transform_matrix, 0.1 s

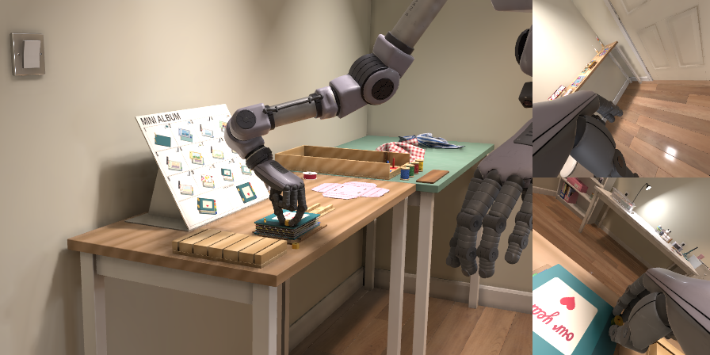R 341 -423 49, -2 5 -100, -59 81 5, 12, tips 15 33 124, 22 61 125, 5 59 125, -11 40 66, -27 38 60. L 593 425 239, 0 0 -100, -100 0 0, 96, tips 15 12 123, 26 -105 124, 5 -106 125, -16 -106 122, -40 -102 103. Base. Camera 1124 891 439, -47 -86 -19, -88 48 1
right matrix: -0.810 -0.586 -0.018 0.341 -0.586 0.809 0.047 -0.423 -0.013 0.049 -0.999 0.049; gripper: 0.012; thumb: 0.015 0.033 0.124; index: 0.022 0.061 0.125; middle: 0.005 0.059 0.125; ring: -0.011 0.040 0.066; little: -0.027 0.038 0.060
left matrix: 0.000 -1.000 0.001 0.593 -1.000 0.000 0.001 0.425 -0.001 -0.001 -1.000 0.239; gripper: 0.096; thumb: 0.015 0.012 0.123; index: 0.026 -0.105 0.124; middle: 0.005 -0.106 0.125; ring: -0.016 -0.106 0.122; little: -0.040 -0.102 0.103
base: 0.000 0.000 0.000

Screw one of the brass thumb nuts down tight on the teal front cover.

right matrix: -0.812 -0.584 -0.028 0.340 -0.584 0.810 0.046 -0.422 -0.004 0.054 -0.999 0.050; gripper: 0.009; thumb: 0.015 0.031 0.124; index: 0.022 0.056 0.125; middle: 0.005 0.054 0.125; ring: -0.011 0.040 0.067
left matrix: 0.000 -1.000 0.000 0.593 -1.000 0.000 0.000 0.425 0.000 0.000 -1.000 0.239
